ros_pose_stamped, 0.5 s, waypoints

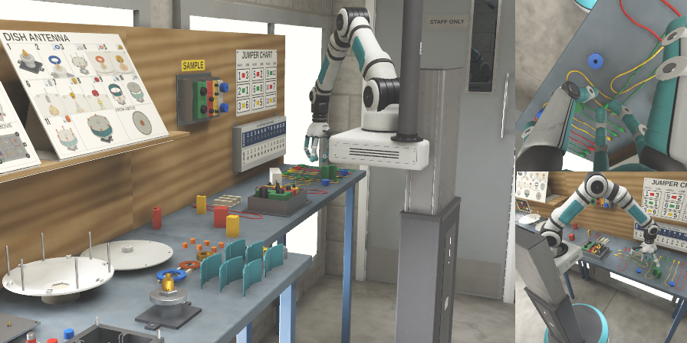R 451 -411 104, 0 0 -100, 99 -13 0, 25, tips 0 -21 147, 113 -37 129, 12 17 146, -12 17 146, -112 -36 130. Base. Camera -515 1938 540, 46 -87 -19, -88 -47 0
pose: {position: {x: 0.4514, y: -0.4110, z: 0.1037}, orientation: {x: -0.752, y: -0.659, z: -0.002, w: 0.001}}
gripper: {position: 0.0252}
thumb: {thumb_x: 0.0000, thumb_y: -0.0207, thumb_z: 0.1466}
index: {index_x: 0.1125, index_y: -0.0368, index_z: 0.1292}
middle: {middle_x: 0.0120, middle_y: 0.0167, middle_z: 0.1462}
ring: {ring_x: -0.0120, ring_y: 0.0167, ring_z: 0.1464}
little: {little_x: -0.1121, little_y: -0.0364, little_z: 0.1297}
base: {forward: 0.0000, left: 0.0000, turn_left: 0.000}

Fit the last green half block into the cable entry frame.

pose: {position: {x: 0.4475, y: -0.5022, z: 0.0949}, orientation: {x: -0.837, y: -0.547, z: -0.001, w: 0.001}}
gripper: {position: 0.0253}
thumb: {thumb_x: 0.0000, thumb_y: -0.0208, thumb_z: 0.1466}
index: {index_x: 0.1132, index_y: -0.0371, index_z: 0.1294}
middle: {middle_x: 0.0114, middle_y: 0.0163, middle_z: 0.1461}
ring: {ring_x: -0.0114, ring_y: 0.0163, ring_z: 0.1462}
little: {little_x: -0.1124, little_y: -0.0365, little_z: 0.1295}
base: {forward: 0.0001, left: 0.0000, turn_left: 0.000}
